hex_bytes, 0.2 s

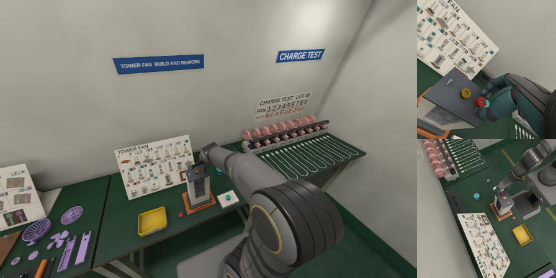R -22 519 455, 0 100 -1, -20 1 98, 29, tips 12 19 105, 20 60 105, 6 60 105. Base. Camera 775, 0 60 80, 100 0 0

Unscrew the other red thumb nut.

7F47FF7FC80780AC1FA4E800800800800800800800800800800800800
